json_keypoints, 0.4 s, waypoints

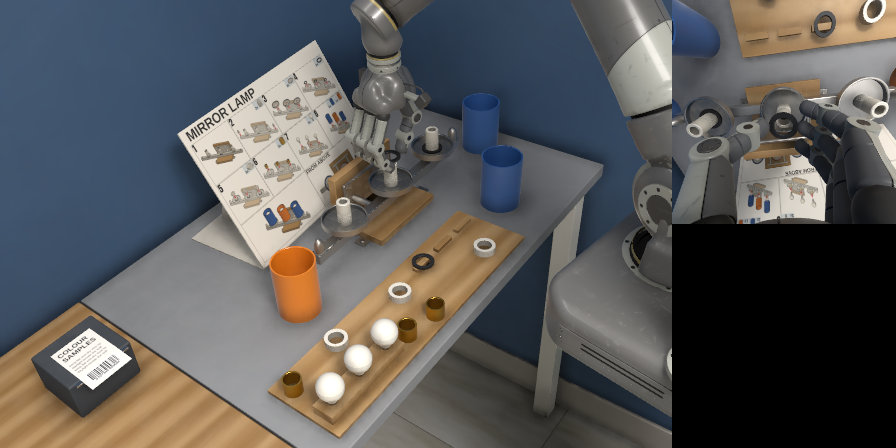R 645 -29 160, -1 0 -100, 2 100 0, 38, tips 0 -32 176, 30 28 178, 0 29 178, -30 28 178. Base. Camera -240 796 948, 62 -48 -62, -66 -74 -9
{"arm": {"points": [646.0, -29.7, 280.4, 644.7, -58.2, 160.3, 645.8, -0.3, 160.5], "thumb": [0.0, -32.2, 176.0], "index": [30.3, 28.5, 177.8], "middle": [0.0, 29.0, 178.1], "ring": [-30.3, 27.6, 177.7]}, "base": [0.0, 0.0, 0.000]}

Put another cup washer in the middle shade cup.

{"arm": {"points": [645.0, -28.8, 278.0, 644.1, -50.0, 158.0, 644.9, -6.9, 158.1], "thumb": [0.0, -30.2, 175.7], "index": [30.3, 28.6, 177.8], "middle": [0.0, 26.5, 177.5], "ring": [-30.3, 27.5, 177.8]}, "base": [-0.1, 0.0, 0.000]}
